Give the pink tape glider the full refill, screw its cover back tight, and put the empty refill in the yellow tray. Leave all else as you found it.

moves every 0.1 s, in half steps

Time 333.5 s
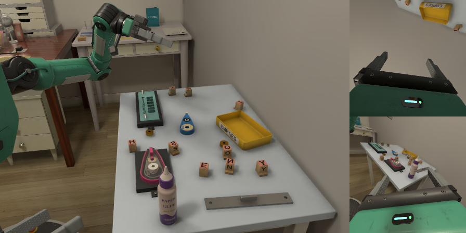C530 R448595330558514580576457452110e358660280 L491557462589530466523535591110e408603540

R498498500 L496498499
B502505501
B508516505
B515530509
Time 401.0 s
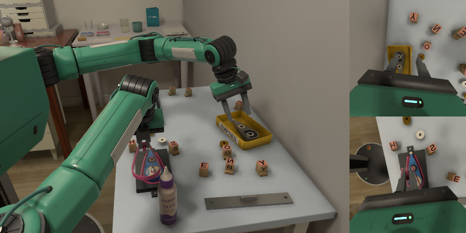C530 R473617409494594533599501516010e443583306 L547609435533594491407531482048e473574511

R507506529502500501500
R510512540
R510520540501500498500
R508524531
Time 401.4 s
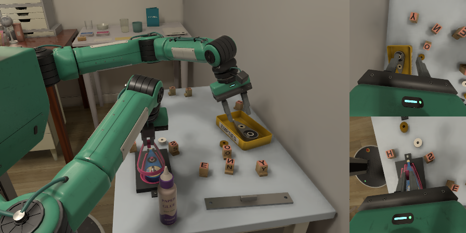C530 R476621417494594534599501517010e446585313 L547609435533594491407531482048e473574511

R504526518
R500526506
R499526502
R498524499
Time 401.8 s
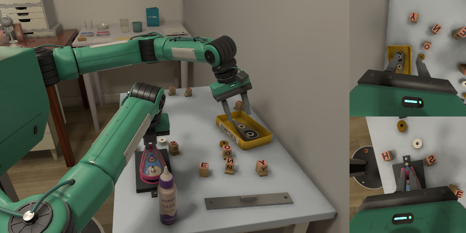C530 R476627419494594534599500516010e446588315 L547609435533594491407531482048e473574511

R498520499
R499516498
R499510498
R497504497
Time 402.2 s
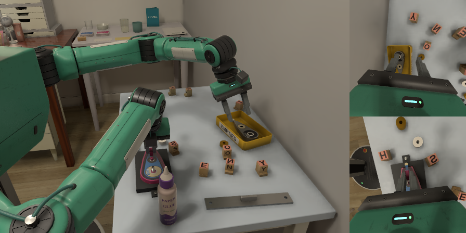C530 R476630419494594534599500516010e446590315 L547609435533594491407531482048e473574511

hold
hold
R498504499500500500515
hold
hold
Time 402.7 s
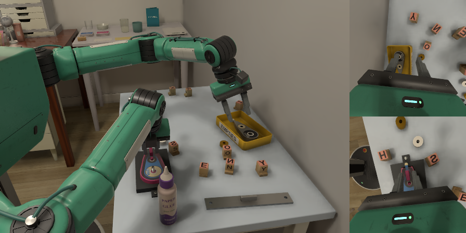C530 R476630419494594534599500516025e446590315 L547609435533594491407531482048e473574511

hold
R496496499
R497490497
R499484498
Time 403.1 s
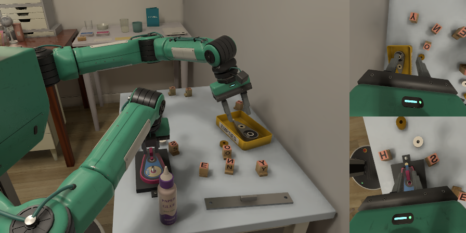C530 R476629419494594534599500516025e446590315 L547609435533594491407531482048e473574511

R499472502501496498500
R500462508497490495516
R503460519492476490500
R506466531489462487500
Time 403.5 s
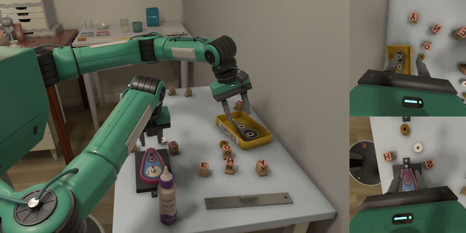C530 R477622422495595530596496529041e448585318 L547609435533594491407531482048e473574511

R509478537486452484500
R510488540484444483500
R511496542484442483500
R511502542483442485500
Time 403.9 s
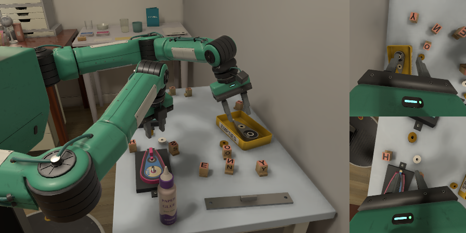C530 R480621431497599517575491566041e452578333 L547609435533594491407531482048e473574511

R511508542483440487500
R511512542484440490500
R509516537484446491500
R508516533485454494500
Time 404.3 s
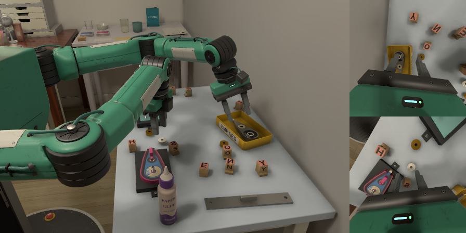C530 R483624440499600504541497591041e453575349 L547609435533594491407531482048e473574511

R504512522490468497500
R501506511496482499500
R499502502499492498500
hold
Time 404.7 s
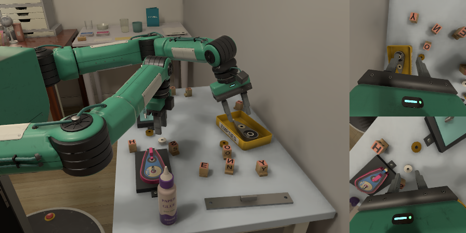C530 R484625442500600500529500596041e453574355 L547609435533594491407531482048e473574511

hold
hold
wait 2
R498502499500504500500
R498510499500506500500
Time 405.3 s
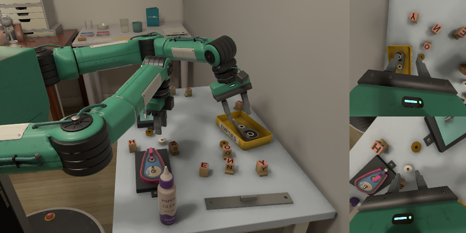C530 R484626443500600500530500595041e453574355 L547609435533594491407531482048e473574511

R498522499500512500500
R498534499500518500500
R498538499500518500500
R498534499500512500500
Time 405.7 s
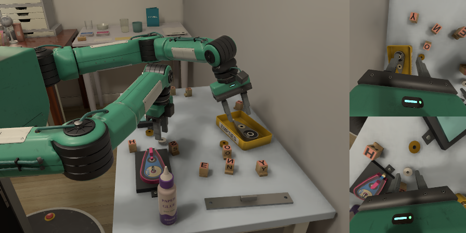C530 R484632443500600500541500591041e453578355 L547609435533594491407531482048e473574511

R498528499
R498520499
R498512499
R498506499
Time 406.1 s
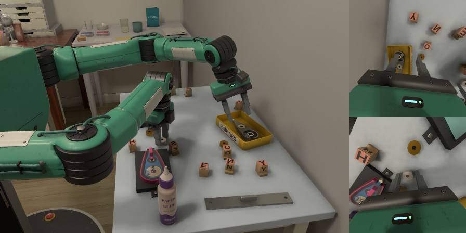C530 R484638443500600500543500590041e453580355 L547609435533594491407531482048e473574511

hold
hold
R497498497500502500460
hold
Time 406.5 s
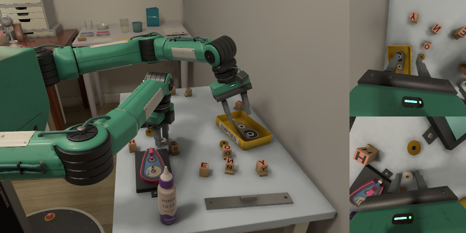C530 R484638443500600500543500590032e453581356 L547609435533594491407531482048e473574511

hold
R498498499
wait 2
R498492499
R498484499
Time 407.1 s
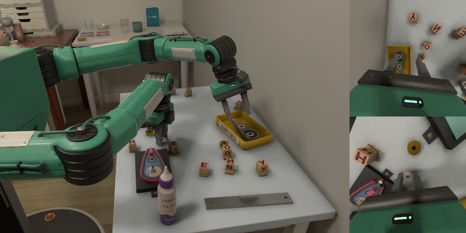C530 R484638443500600500543500590028e453580356 L547609435533594491407531482048e473574511

R497468497
R497452495500498500500
R497442487500494500500
R497442474500490500500
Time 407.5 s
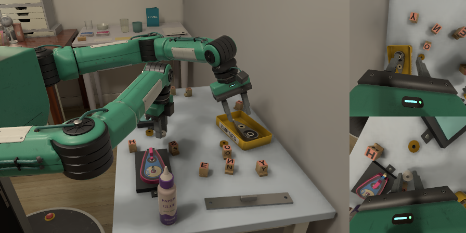C530 R484629442500600500542500591028e453576354 L547609435533594491407531482048e473574511

R493452457500486500500
R493464442500480500500
R493474432500476500500
R492480428500474500500
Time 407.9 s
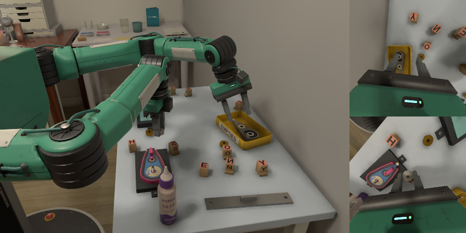C530 R483621431500600500528500596028e452572343 L547609435533594491407531482048e473574511

R490486427500472500500
R490492427500472500500
R492496428500474500500
R492500430499474502500
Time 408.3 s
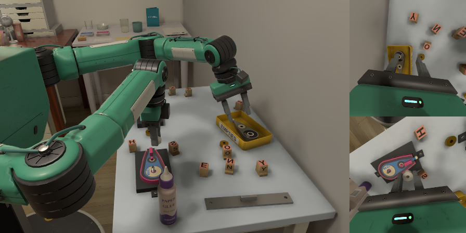C530 R481619415500600501508499600028e450571328 L547609435533594491407531482048e473574511

R492504436499476502500
R494506447498480499500
R495504464498486499500
R497502479
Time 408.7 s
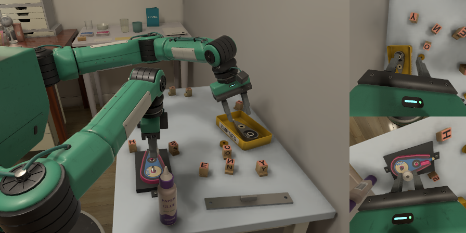C530 R480620404500600500493500600028e448573318 L547609435533594491407531482048e473574511

R496500491500498500500
hold
R498498499
hold
hold
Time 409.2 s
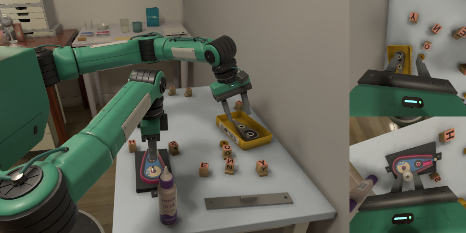C530 R480621403500600500492500600028e447573317 L547609435533594491407531482048e473574511

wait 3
R497500497
R496504493
R493512486
R493518481
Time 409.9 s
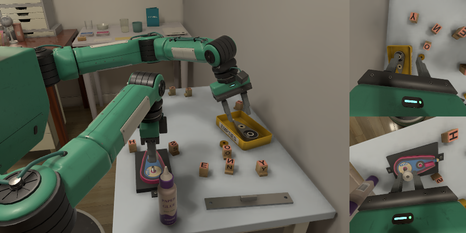C530 R480623401500600500492500600028e447574315 L547609435533594491407531482048e473574511

R494520484
R494518490
R497512495
R499506498500498500500
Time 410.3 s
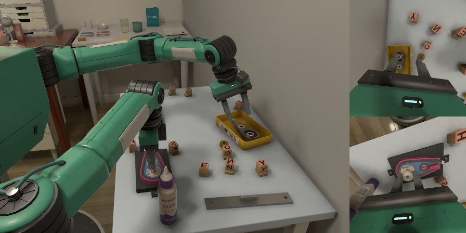C530 R479626399500600500492500600028e446576313 L547609435533594491407531482048e473574511

R499502498500486500500
R498502499500472500500
R498502499500460500500
R498502499500452500500
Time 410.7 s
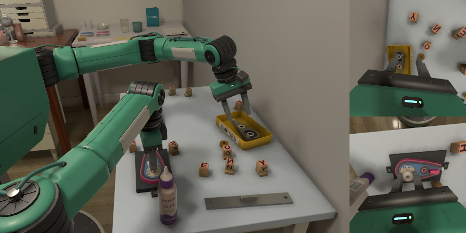C530 R479627399500600500469500595028e446576313 L547609435533594491407531482048e473574511

R498502499501446498500
R497502497501444498500
R497502497500446500500
R498504499500450500500
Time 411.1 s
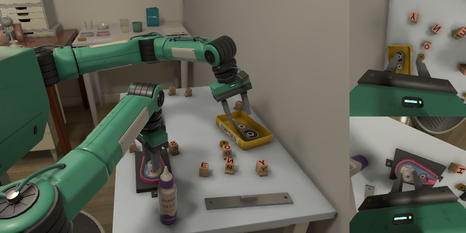C530 R479628399500600500434500575028e446577313 L547609435533594491407531482048e473574511

R498502499498456499500
R498502499498464499500
R498502499500474500500
hold
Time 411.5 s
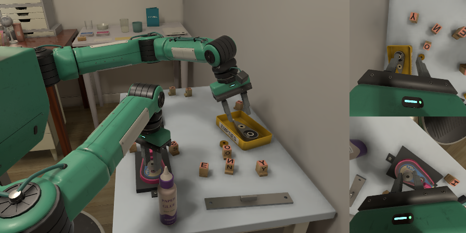C530 R479629399500600500418500558028e446577313 L547609435533594491407531482048e473574511

R499502498500522500500
R499502498500556500500
R496502499500584500500
R496502499502598499500
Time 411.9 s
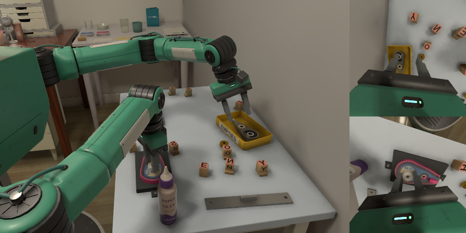C530 R479629399500600500453500588028e446578313 L547609435533594491407531482048e473574511

R496500499502590499500
R498500499500580500500
R498500499500588500500
R499500498502602501500
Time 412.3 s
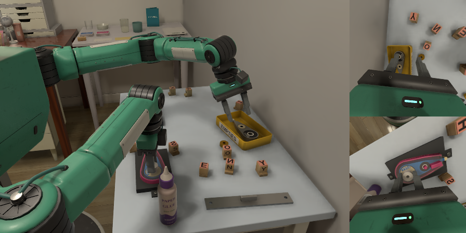C530 R479630400500600500517500599028e446578313 L547609435533594491407531482048e473574511

R497500497502608501500
R497500497500610500500
R497500497500612500500
R497500497500612500500
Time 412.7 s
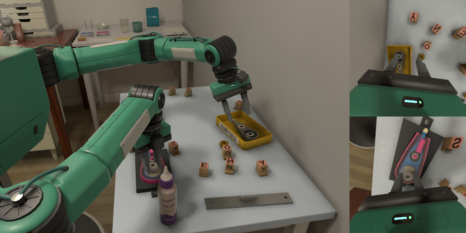C530 R479629400500600500584500555028e446579313 L547609435533594491407531482048e473574511

R497500497500610500500
R497500497500610500500
R497500497500610500500
R495500497500610500500
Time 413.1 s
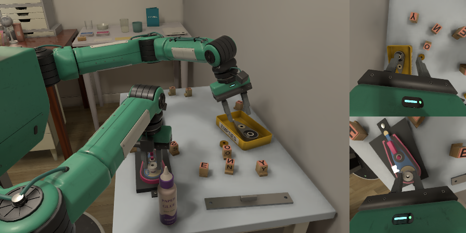C530 R480629400500600500597500477028e446579313 L547609435533594491407531482048e473574511

R495500497500610500500
R495500497500610500500
R495500497500610500500
R495500497500612500500
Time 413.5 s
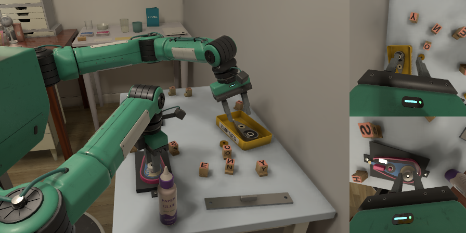C530 R480629400501600500549500413028e446579313 L547609435533594491407531482048e473574511

R494500498501612502500
R494502498501610502500
R494500498499610502500
R494500498499610502500
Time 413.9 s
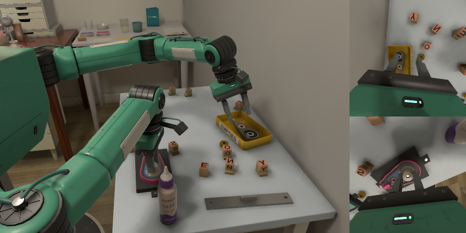C530 R480630399500600500470500405028e446580313 L547609435533594491407531482048e473574511

R494500498500610500500
R494500498500610500500
R494500498501610502500
R494500498501608502500
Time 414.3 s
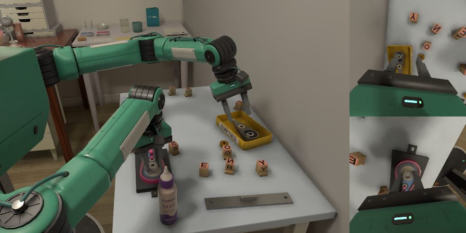C530 R480630399500600501410500457028e446581313 L547609435533594491407531482048e473574511

R494500498499594502500
R494500500500574500510
R496500501500542500508
R496500499499516502500
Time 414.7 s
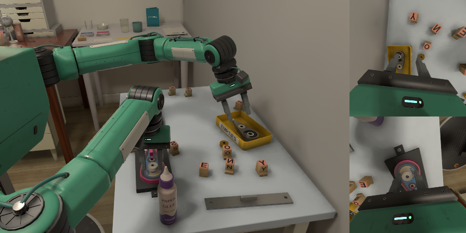C530 R479630399500600500400500501036e446582313 L547609435533594491407531482048e473574511

hold
hold
hold
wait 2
R498498499501472498500
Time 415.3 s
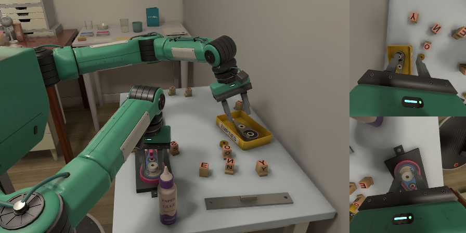C530 R479630399500600500400500499036e446582313 L547609435533594491407531482048e473574511

R498498499501440498500
R499498498498416499500
R499498498498400499500
R498498499500392500500
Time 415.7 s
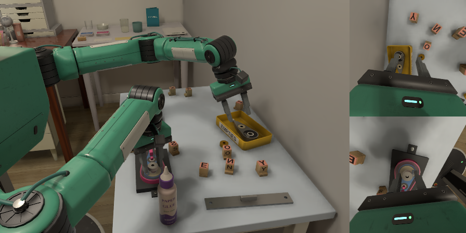C530 R479630399500600500421500438036e446581313 L547609435533594491407531482048e473574511

R498498499500392500500
R498498499500392500500
R498498499500392500500
R498498499500392500500
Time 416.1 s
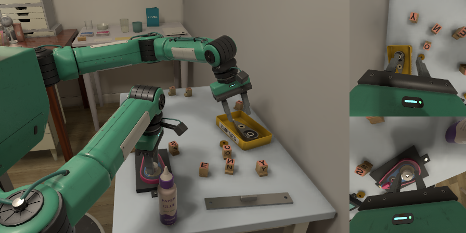C530 R479630399500600500490500401036e446581313 L547609435533594491407531482048e473574511

R498498499498392499500
R498498499498390499500
R499498498500390500500
R497498497500392500500
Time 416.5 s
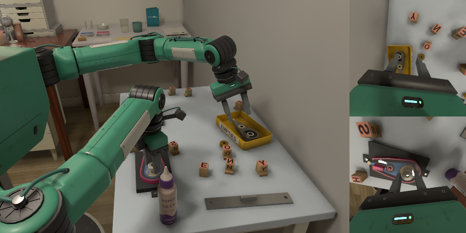C530 R479630399500600500565500424036e446580313 L547609435533594491407531482048e473574511

R496498499500392500500
R498498499500392500500
R498498499500392500500
R499498498500392500500
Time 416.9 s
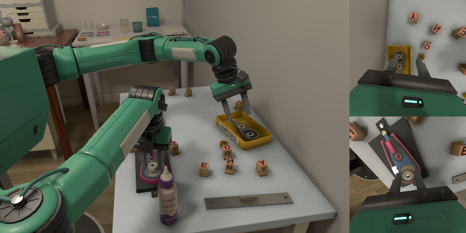C530 R479630399500600500600500494036e446579313 L547609435533594491407531482048e473574511

R499498498500390500500
R499498498500390500500
R498498499498392499500
R498498499498392499500
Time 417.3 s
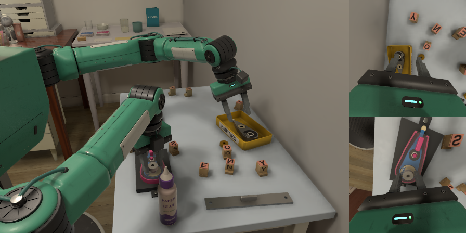C530 R479630399500600500573500568036e446579313 L547609435533594491407531482048e473574511

R498498499500392500500
R499498498500392500500
R499498498500390500500
R498498499498390499500
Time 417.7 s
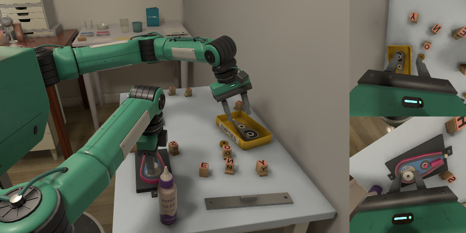C530 R479630399500600500501500600036e446579313 L547609435533594491407531482048e473574511

R498498499498392499500
R498498499500392500500
R499498498500394500500
R499498498498408499500
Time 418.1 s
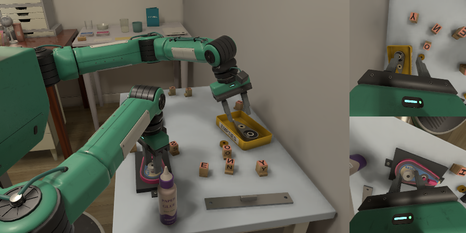C530 R480630399500600500430500572036e446579313 L547609435533594491407531482048e473574511

R496498499498428499464
R496498499500458500500
R498498499500488500500
R498498499500524500500
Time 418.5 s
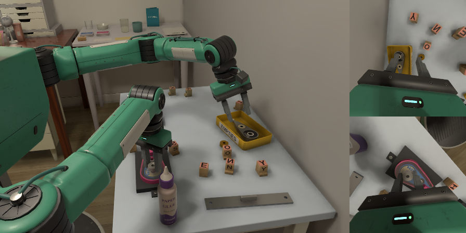C530 R479630399500600500416500554028e446578313 L547609435533594491407531482048e473574511

R498498499500556500500
R499498498502584501500
R499498498502600499500
R498498499501606498500
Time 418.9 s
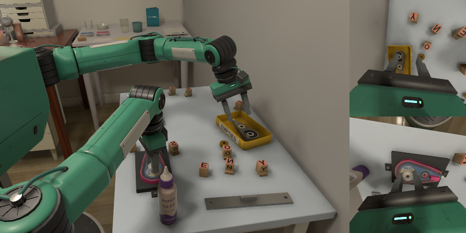C530 R480630399500600500464500593028e446579313 L547609435533594491407531482048e473574511

R498498499500608500500
R498498499502610501500
R496498499502610499500
R496498499502608499500
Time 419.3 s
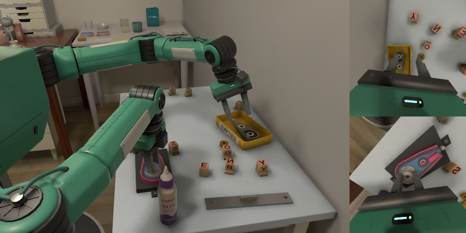C530 R479630399500600500543500590028e446579313 L547609435533594491407531482048e473574511

R498498499502608499500
R499498498500610500500
R499498498500610500500
R499498498500608500500
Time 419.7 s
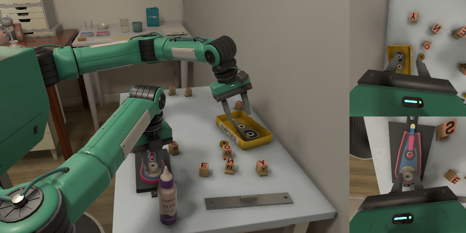C530 R480630400500600500595500532028e446579313 L547609435533594491407531482048e473574511

R497498497501608498500
R497498497501608498500
R497500497500608500500
R497500497500610500500
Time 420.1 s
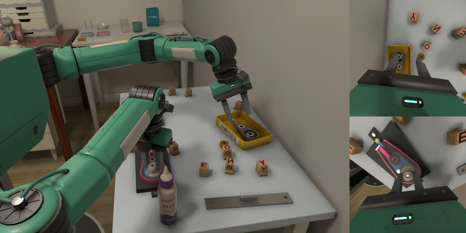C530 R480630400500600500589500454028e446580313 L547609435533594491407531482048e473574511

R497500497500610500500
R497500497500608500500
R497500497500608500500
R497500497500608500500
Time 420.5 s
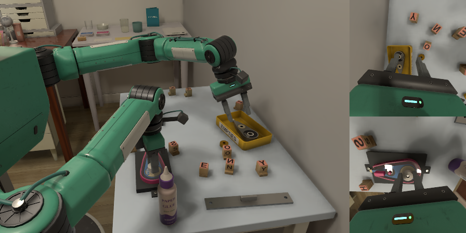C530 R480630399500600501528501404028e446581313 L547609435533594491407531482048e473574511

R497500497499610502500
R496500499499610502500
R494498498500608500500
R496498499500608500500
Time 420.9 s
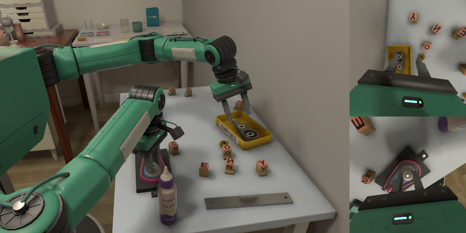C530 R480630399501600501450501414028e446582313 L547609435533594491407531482048e473574511

R496498499500608500500
R496498499499608502500
R496498499500606500500
R496498499500592500500
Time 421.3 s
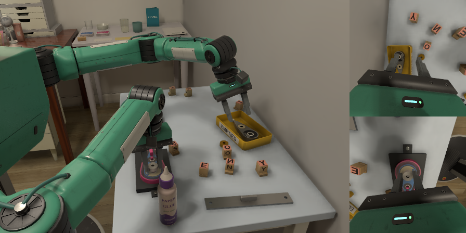C530 R480630399501600500403501474028e446582313 L547609435533594491407531482048e473574511

R496498499500572500510
R498498499500542500508
R498498499500516500500
hold
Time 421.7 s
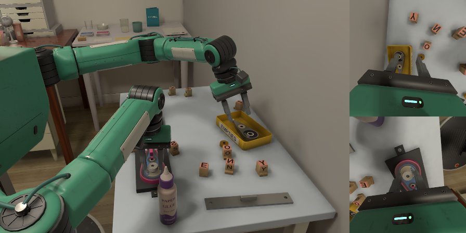C530 R480630399500600500400500501036e446583313 L547609435533594491407531482048e473574511

hold
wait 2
R497498497500472500500
R497498497500442500500
R499498498500416500500
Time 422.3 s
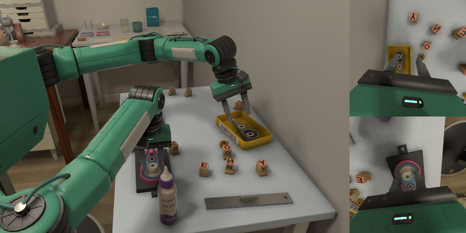C530 R479630399500600500402500480036e446582313 L547609435533594491407531482048e473574511

R498498499500400500500
R498498499500394500500
R498498499498392499500
R499498498498392499500
